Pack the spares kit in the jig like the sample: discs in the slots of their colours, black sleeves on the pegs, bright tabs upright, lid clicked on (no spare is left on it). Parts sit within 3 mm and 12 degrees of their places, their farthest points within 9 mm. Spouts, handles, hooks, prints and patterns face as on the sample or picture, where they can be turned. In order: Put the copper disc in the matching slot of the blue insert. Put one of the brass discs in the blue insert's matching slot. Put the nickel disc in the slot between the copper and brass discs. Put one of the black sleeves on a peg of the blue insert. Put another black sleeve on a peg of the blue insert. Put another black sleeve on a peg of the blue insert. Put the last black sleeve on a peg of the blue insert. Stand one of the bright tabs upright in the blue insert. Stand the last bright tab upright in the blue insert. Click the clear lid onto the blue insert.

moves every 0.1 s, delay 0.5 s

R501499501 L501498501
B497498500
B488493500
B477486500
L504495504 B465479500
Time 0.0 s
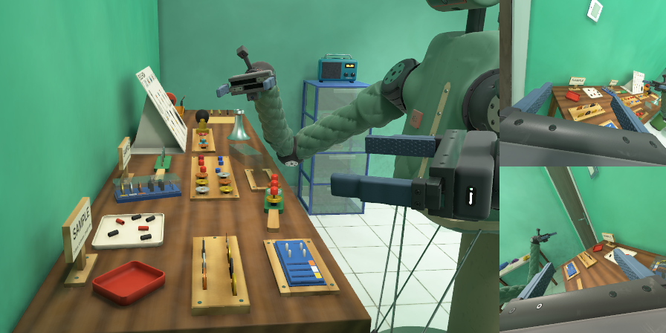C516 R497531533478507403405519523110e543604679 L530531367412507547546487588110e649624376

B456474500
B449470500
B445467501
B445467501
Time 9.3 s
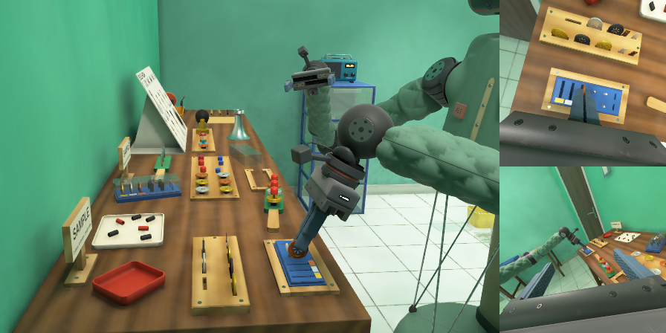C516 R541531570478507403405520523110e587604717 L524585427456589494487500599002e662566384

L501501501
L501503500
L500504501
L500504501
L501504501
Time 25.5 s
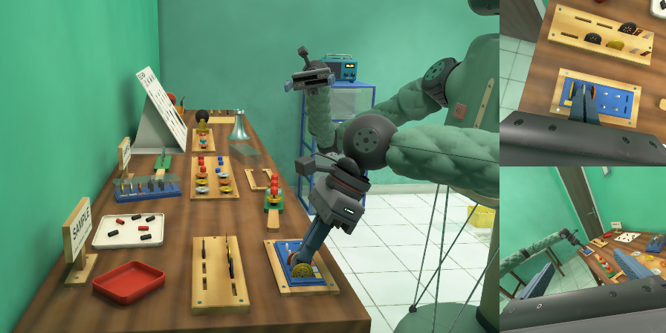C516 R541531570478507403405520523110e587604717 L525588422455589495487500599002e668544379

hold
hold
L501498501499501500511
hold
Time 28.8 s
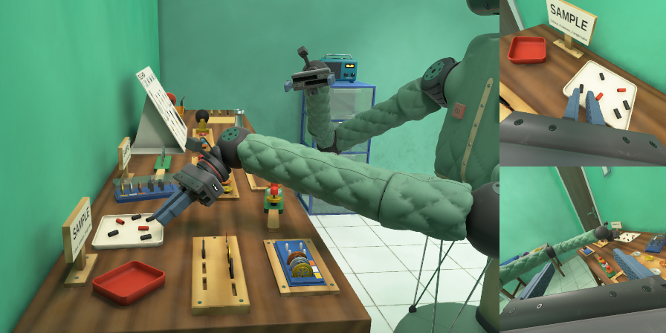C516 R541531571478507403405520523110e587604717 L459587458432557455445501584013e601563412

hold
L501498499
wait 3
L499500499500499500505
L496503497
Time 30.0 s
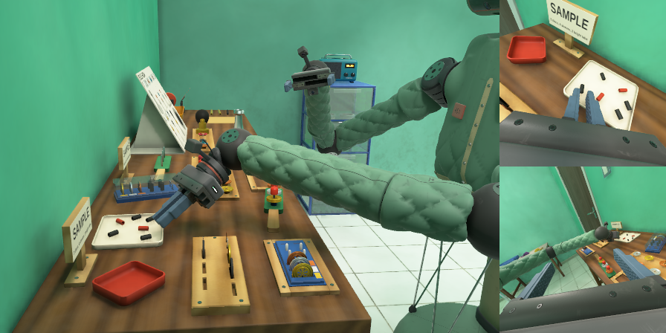C516 R541531571478507403405520523110e587604717 L458588457432557454445501583013e601563412

L498503499
hold
L501499500
hold
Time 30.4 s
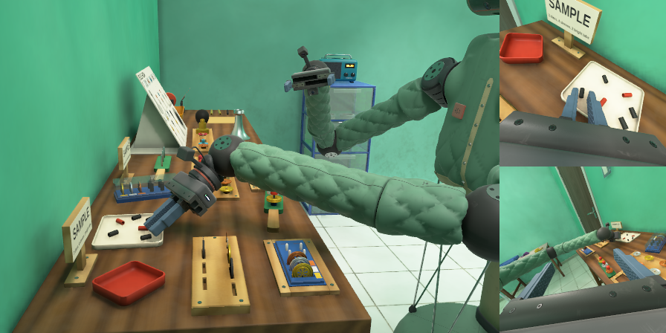C516 R541531571478507403405520523110e587604717 L454591454432558454444500583018e599565413

hold
L501499500500500500482
hold
hold
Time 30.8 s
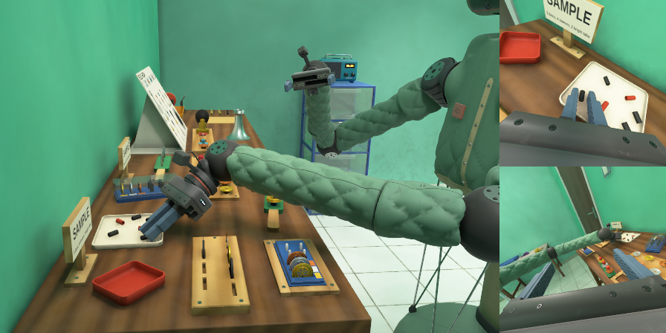C516 R541531571478507403405520523110e587604717 L453593454432557454444500583018e599565414

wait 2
L501494500
L502488499500501499500
L507479498498504496500
L514473496496509491500
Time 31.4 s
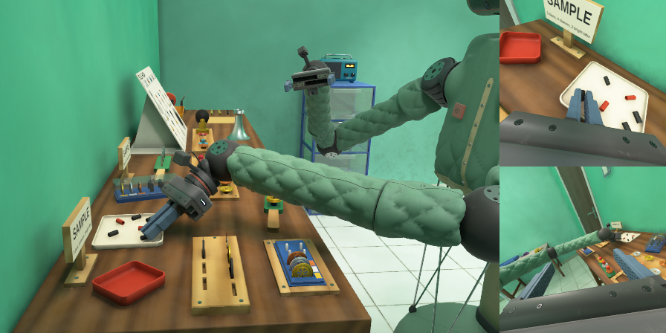C516 R541531571478507403405520523110e587604717 L453593454432557454444500583008e599565414

L523478494493515484500e509476486
L530487491491519479500e514475483
L533494491491521477500e515478484
L533496491491521477500
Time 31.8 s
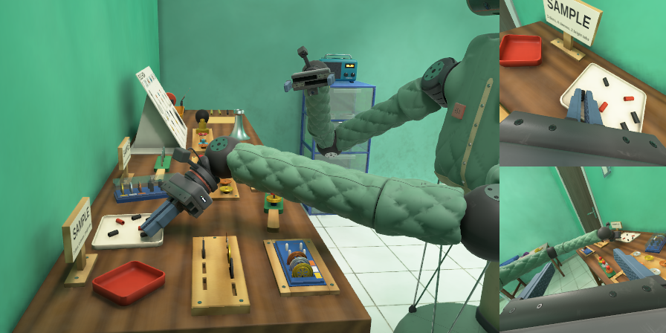C516 R541531571478507403405520523110e587604717 L453590453432558455445501583008e599565414

L534496492490521477500
L534496491490521477500
L534495492490522476500
L533495491490521476500
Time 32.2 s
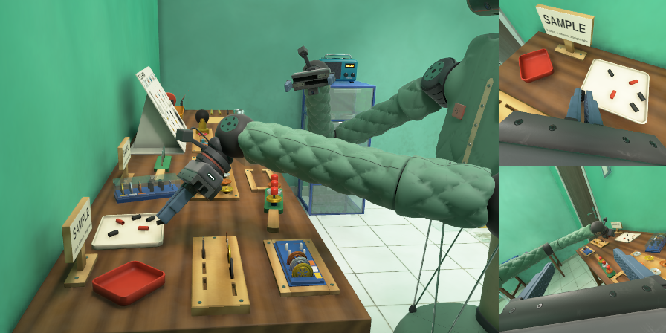C516 R541531571478507403405519523110e587604717 L463584451438568462467521592008e604555407

L533495492490521477500
L533495491490521477500
L534495492490521476500
L533495492490520477500
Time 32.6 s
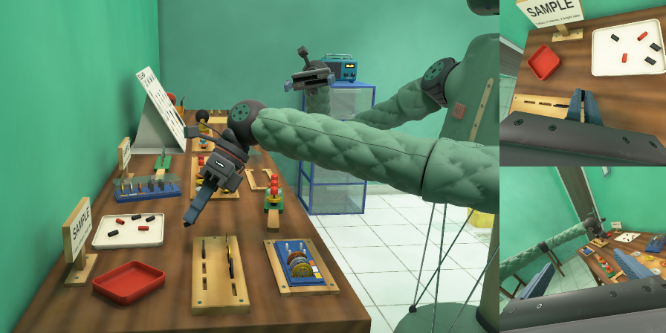C516 R541531571478507403405520523110e587604717 L477582447451581468505540592008e611547401

L533495492490521477500
L532496491490521477500
L533495492490521477500
L533495492490521477500
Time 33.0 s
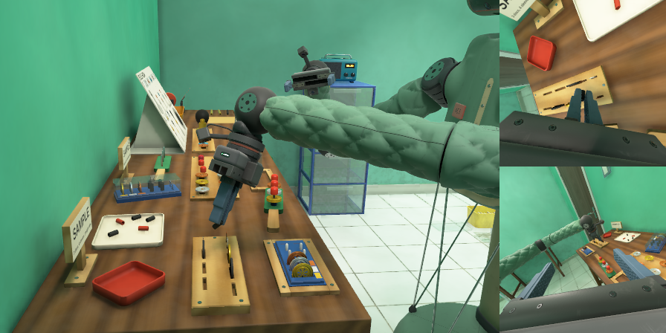C516 R541531570478507403405520523110e587604717 L490581443470589467545544577008e615541397

Re499501498 L534495492490521476500e500485500
L533497492490521477500e501475500
L529504493491518480500e500470501
L524513494493514484500e498471503
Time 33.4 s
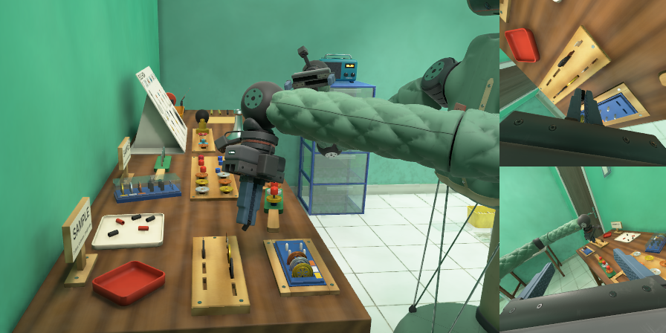C516 R541531570478507403405520523110e587604717 L503580439488591460578534553008e618536396

L514515497496509490500e494481505
L506511499e493490505
L501505501500500499500e493497504
Le494501503
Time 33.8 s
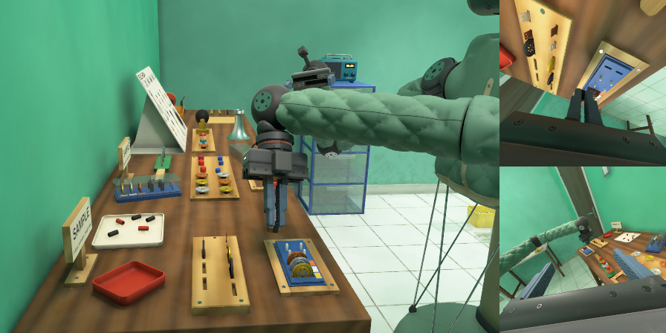C516 R541531570478507403405520523110e587604717 L516579435503586448597511523008e620528394

hold
hold
hold
hold
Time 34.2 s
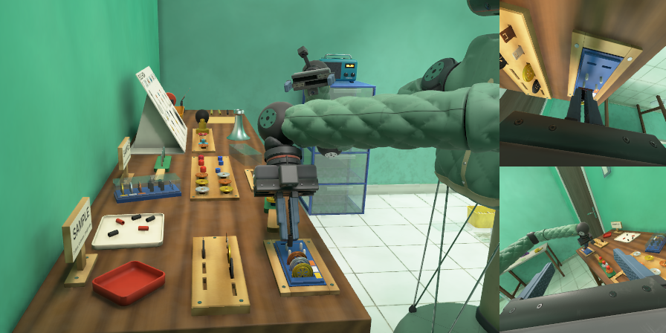C516 R541531570478507403405520523110e587604717 L521585434507582443599500512008e621519395

L501499501
hold
hold
L500498501
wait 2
L501499501
L502500500
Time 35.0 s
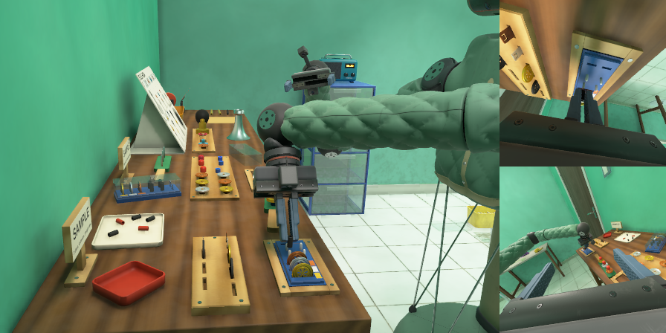C516 R541531570478507403405520523110e587604717 L521585434508582443599500512008e620519395

L502502500
L501503500500501501500
L501504501
L501504500
L501505500
L500505501
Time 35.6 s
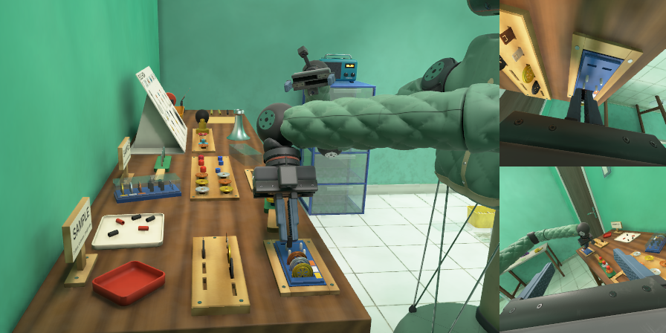C516 R541531570478507403405520523110e587604717 L521585434508582443599500512008e620519395

L501504501
L501502501
hold
hold
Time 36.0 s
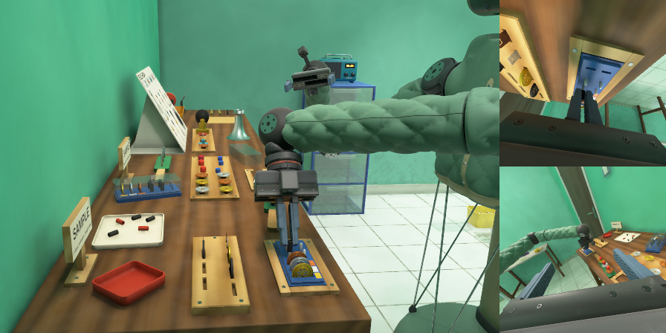C516 R541531570478507403405520523110e587604717 L521588434506582443599500512008e621520395

hold
L501499500499500500510
L501499500499500500507
hold
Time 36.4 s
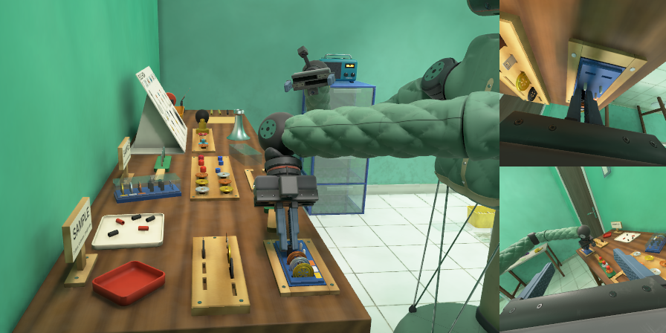C516 R541531570478507403405520523110e587604717 L521590434506582443599500512008e620521395

hold
L500497501
L500494503
L500489506500499500500
L497481512501497503500
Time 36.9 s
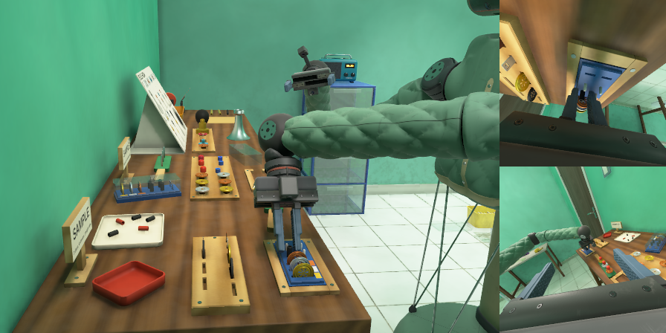C516 R541531570478507403405520523110e587604717 L521590434506582443599500512018e620521395

L492475517502494506500
L484479520503488513500
L477487521504482519500
L475495520504479521500
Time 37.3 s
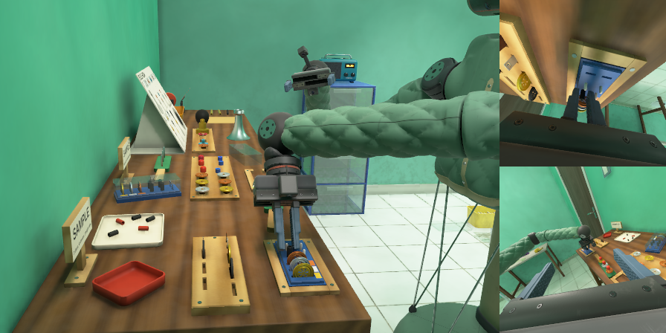C516 R541531570478507403405520523110e587604717 L521589435506582443599500512015e620521395

L474498519505479522500
L474498519505479522500e483506510
L475498518505479523500
L474497519505479523500
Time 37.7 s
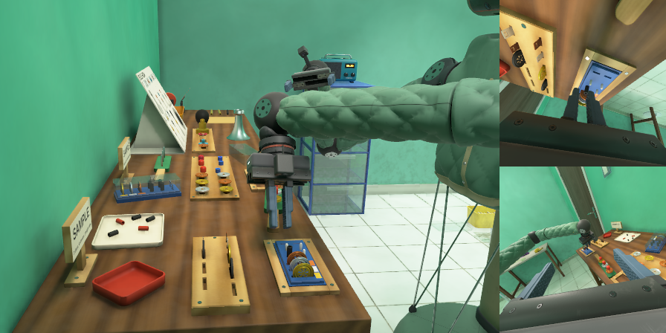C516 R541531571478507403405519523110e587604717 L516581442503584446596513524015e617519397

L475499518505479522500
L474498519505478523500
L474499519504478523500
L474498519504479522500
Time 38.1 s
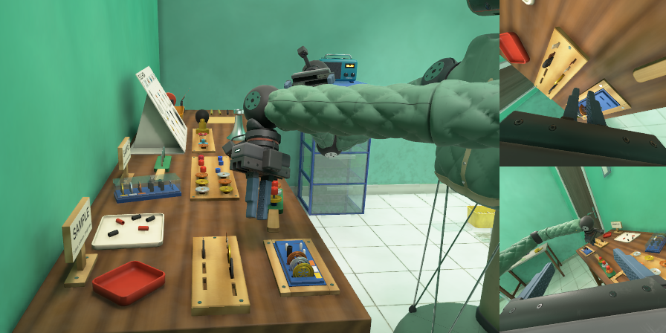C516 R541531570478507403405520523110e587604717 L505581449492587452576537553015e612522400

L474497519505479523500
L474498518505479523500
L474497518505479523500
L474499519505478523500
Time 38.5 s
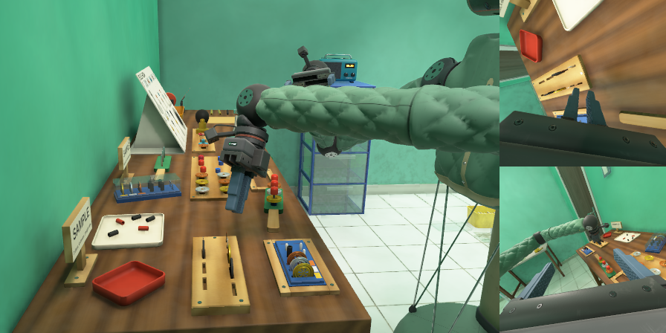C516 R541531571478507403405520523110e587604717 L494581457479586454542551575015e606525404

L474498518504479522500e474510523
L474498518504479522500e474512525
L474497519505479523500e474515526
Re500502498 L475498518505478523500e474517528
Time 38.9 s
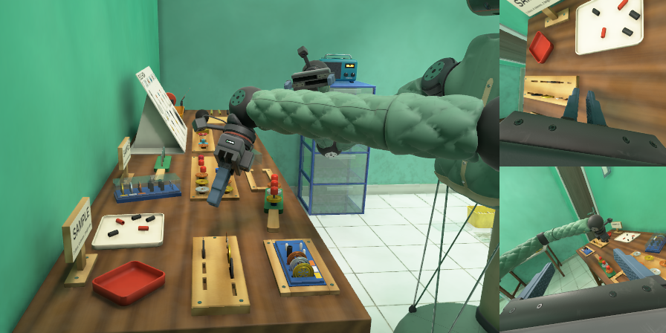C516 R541531571478507403405520523110e587604717 L483580465467581451500552586015e599529409

L475498518505478523500
L474500518504479523500
L474500516504480522500e472501534
Re500502498 L477510511504483518500e475496532
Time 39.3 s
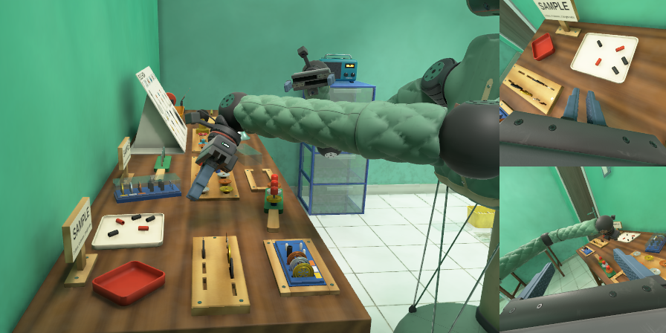C516 R541531571478507403405520523110e587604717 L472580473458573445460539583015e590533417

L481516505503486514500e479494528
L489517499502492508500e487500518
L496512496
L499504496
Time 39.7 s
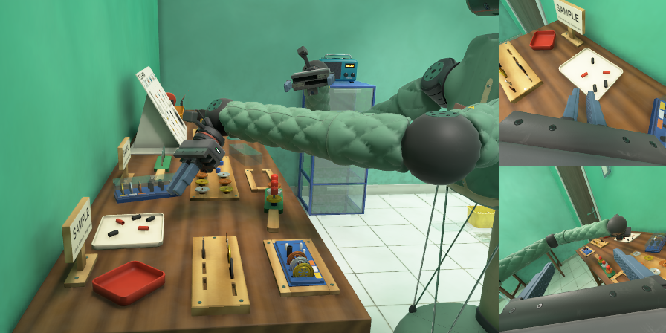C516 R541531571478507403405520523110e587604717 L461580480455563437427516567015e580539428

hold
hold
L502499500
hold
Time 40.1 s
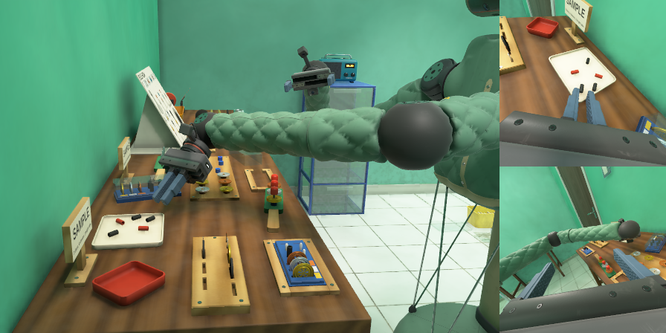C516 R541531571478507403405520523110e587604717 L454587482456558431416500554015e573536437

hold
L501499498
L502499498
L502499498
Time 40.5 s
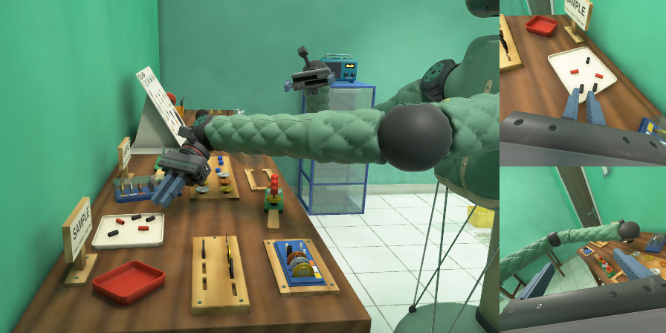C516 R541531571478507403405520523110e586604717 L454587482456558432416500554015e573537437

hold
hold
L500500497
L498502495
L496505492499500501500
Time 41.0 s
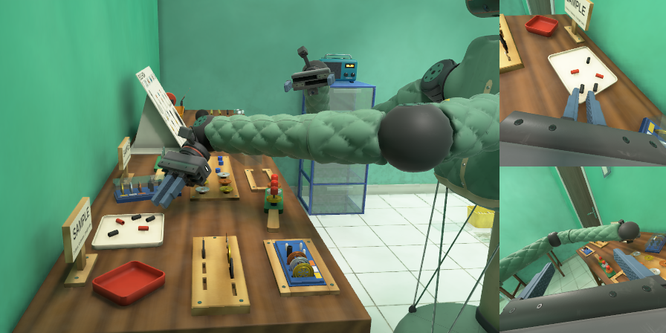C516 R541531571478507403405520523110e586604717 L454588482456558432416500554015e573537437

L494507490
L494508489
L495506490
L498504494
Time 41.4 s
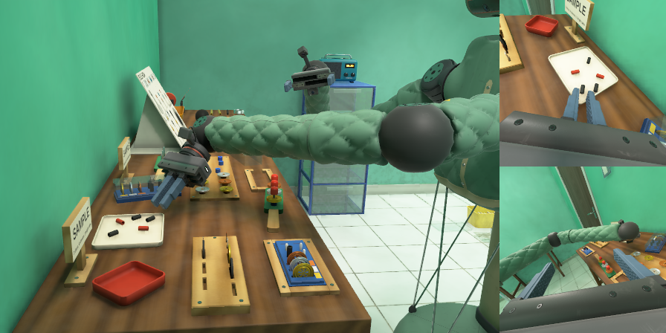C516 R541531571478507403405520523110e586604717 L454588481456558432416500554015e573537437

L500501497
L501500499
hold
hold
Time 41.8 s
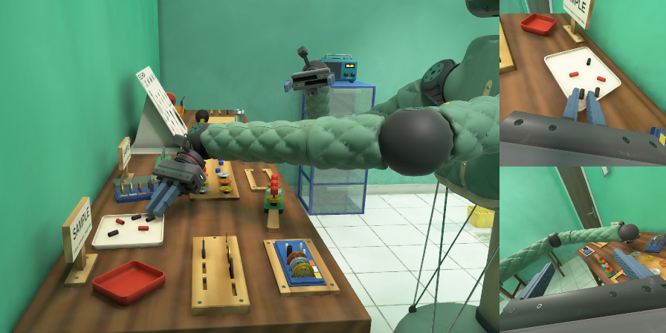C516 R541531571478507403405520523110e586604717 L451592477455557431416500554015e573539437

hold
hold
hold
L500497500
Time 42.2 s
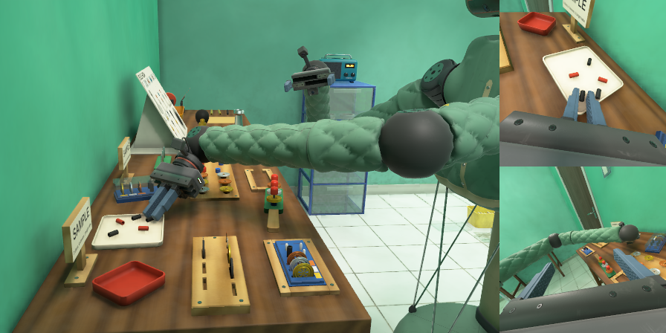C516 R541531571478507403405520523110e586604717 L450593476455557431416500554015e574540437

hold
hold
hold
L502499499500500500485
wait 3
L501498499
L501494499
